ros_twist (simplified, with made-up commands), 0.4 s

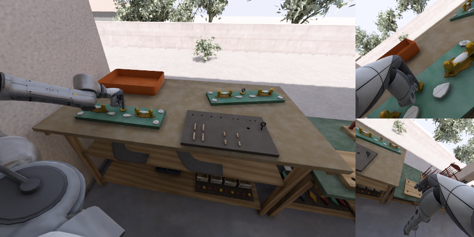R 500 -453 254, 0 0 -100, 100 0 0, 104, tips 9 -10 133, 25 112 135, 7 113 135, -11 113 131. L 543 627 42, 15 -4 -99, -97 -18 -14, 0, tips 22 -47 87, 19 -51 134, 7 -47 80, -11 -43 71. Base. Head 29 39. Camera 125 40 481, 68 38 -62, 49 -87 0

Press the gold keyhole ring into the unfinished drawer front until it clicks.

right_twist: {linear: {x: 0.000, y: 0.000, z: 0.000}, angular: {x: 0.00, y: 0.00, z: 0.00}}
right_gripper: {position: 0.104}
right_thumb: {thumb_x: 0.000, thumb_y: 0.000, thumb_z: 0.000}
right_index: {index_x: 0.000, index_y: 0.000, index_z: 0.000}
right_middle: {middle_x: 0.000, middle_y: 0.000, middle_z: 0.000}
right_ring: {ring_x: 0.000, ring_y: 0.000, ring_z: 0.000}
left_twist: {linear: {x: -0.001, y: 0.000, z: -0.012}, angular: {x: 0.00, y: 0.00, z: 0.00}}
left_gripper: {position: 0.000}
left_thumb: {thumb_x: 0.000, thumb_y: 0.000, thumb_z: 0.000}
left_index: {index_x: 0.000, index_y: -0.003, index_z: 0.000}
left_middle: {middle_x: 0.000, middle_y: 0.000, middle_z: 0.000}
left_ring: {ring_x: 0.000, ring_y: 0.000, ring_z: 0.000}
cmd_vel: {linear: {x: 0.000, y: 0.000}, angular: {z: 0.000}}
head: {pan: 0.00, tilt: 0.00}
